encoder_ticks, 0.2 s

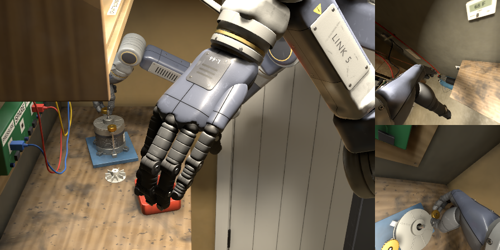R joints 70 45 -38 82 7 -88 35, 433 -611 977, 0 0 -100, 39 -92 0, 20, tips 15 28 125, 24 62 126, 7 64 126, -10 40 66, -22 39 60. L joints 23 104 -28 51 33 -109 27, 627 279 1352, 4 -8 -100, -93 -36 -1, 96, tips 15 12 123, 21 -106 124, 4 -106 125, -13 -107 122, -28 -104 102. Torso joints 632. Base. Camera 850 722 1678, -40 -78 -48, -89 46 0
2847,2564,1614,2987,2124,1049,2451,20,15,28,125,24,62,126,7,64,126,-10,40,66,-22,39,60,2305,3228,1724,2626,2424,803,2360,96,15,12,123,21,-106,124,4,-106,125,-13,-107,122,-28,-104,102,632,0,0,2048

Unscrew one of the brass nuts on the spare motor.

2856,2562,1617,2991,2145,1058,2412,17,15,32,124,23,58,126,7,61,126,-10,40,66,-21,39,60,2306,3228,1725,2629,2425,801,2360,96,15,12,123,21,-106,124,4,-106,125,-13,-107,122,-28,-104,102,632,0,0,2048
